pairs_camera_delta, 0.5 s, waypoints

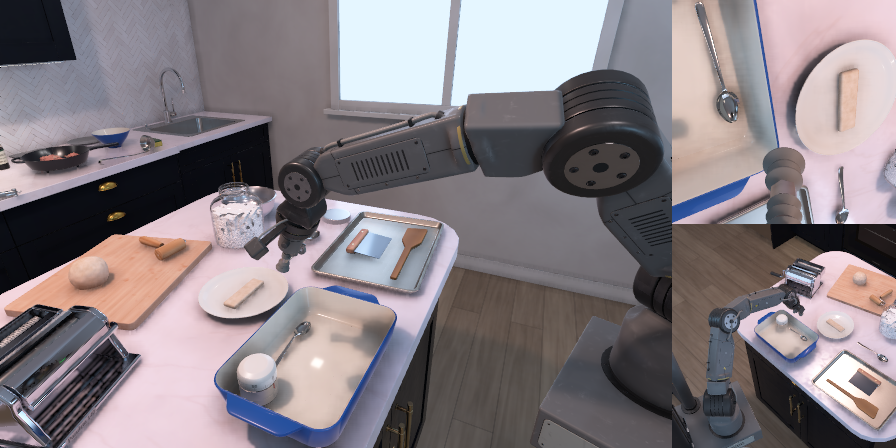R -94 77 706, -29 73 62, -89 -45 12, 40. Base. Camera 542, -2 -90 -43

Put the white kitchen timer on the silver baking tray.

position x=-26 y=+84 z=-80 rotation rx=-11.9 ry=-3.3 rz=-6.1 | base forward=+0 left=+0 turn_left=+0.0
